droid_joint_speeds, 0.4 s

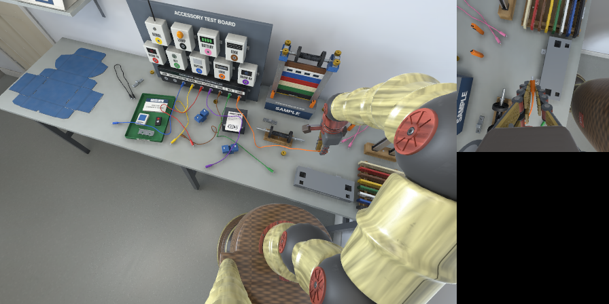R joints 16 -15 49 107 -22 37 92, 411 -174 186, 0 -23 -97, -100 2 -1, 11. Torso joints 190. Base. Camera 36 193 910, 43 2 -90, 5 -100 0

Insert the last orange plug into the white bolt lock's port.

[-0.61, -0.26, -0.23, 0.09, -0.05, 0.35, -0.10, 1.00, 0.000, 0.000, 0.000, 0.000]
